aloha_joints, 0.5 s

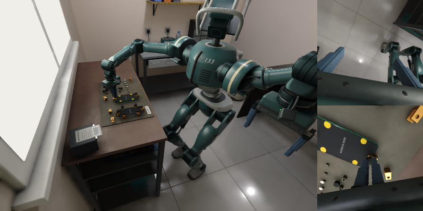R joints 87 53 -94 83 -90 85 -83, 511 -329 60, -4 1 -100, 92 39 -3, 8. L joints 21 123 -7 104 124 -97 8, 305 464 318, 0 0 -100, 0 -100 0, 110. Torso joints 321. Base. Camera 736 529 649, -44 -64 -62, -84 54 4
[0.367, 2.146, -0.127, 1.823, 2.165, -1.693, 0.144, 1.00, 1.520, 0.924, -1.646, 1.455, -1.562, 1.481, -1.445, 0.08, 0.321, 0.000, 0.000, 0.000]

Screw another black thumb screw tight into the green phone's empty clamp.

[0.366, 2.146, -0.125, 1.822, 2.166, -1.694, 0.144, 1.00, 1.532, 0.921, -1.664, 1.453, -1.556, 1.478, -2.552, 0.08, 0.321, 0.000, 0.000, 0.000]
